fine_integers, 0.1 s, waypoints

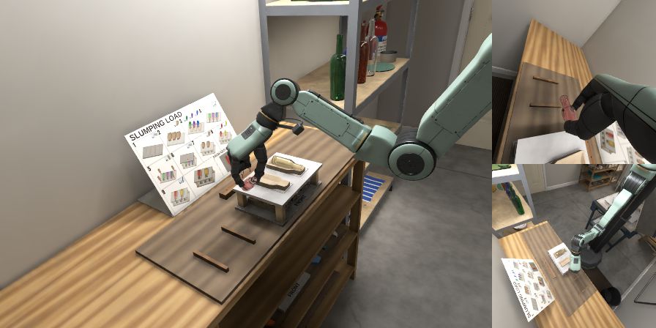R 669 92 165, 7 -3 -100, 65 76 2, 14, tips 20 33 149, 21 77 150, 8 55 75, -13 52 68. Base. Camera 218 786 697, 47 -72 -50, -86 -50 -10
66940,9189,16533,10605,28768,-75,1384,1963,3299,14854,2055,7732,14987,833,5454,7526,-1349,5218,6761,0,0,0

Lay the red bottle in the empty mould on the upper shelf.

66280,6479,16723,7523,27821,-890,0,2076,4677,14528,2259,6414,14658,833,5395,7582,-1347,5144,6792,4,1,-2
